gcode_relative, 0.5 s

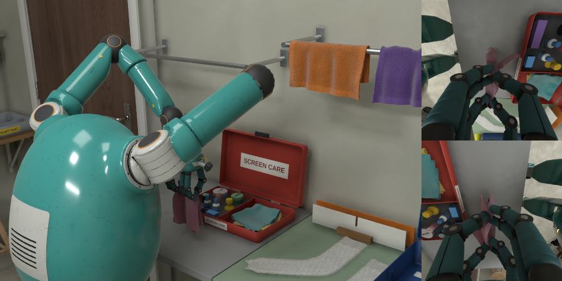R 324 -41 166, -1 3 -100, -100 0 1, 0, tips 0 -13 145, 12 4 145, -12 1 147. L 330 34 169, 0 -4 -100, 100 -1 0, 0, tips 0 9 144, 12 -4 145, -12 -4 146. Base. Camera -772 -1152 846, 69 65 -31, 67 -74 -4

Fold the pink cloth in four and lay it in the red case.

T1 G91 G1 X0.1 Y0.5 Z-0.1
M100 (base) 20.8 -75.5 -0.2
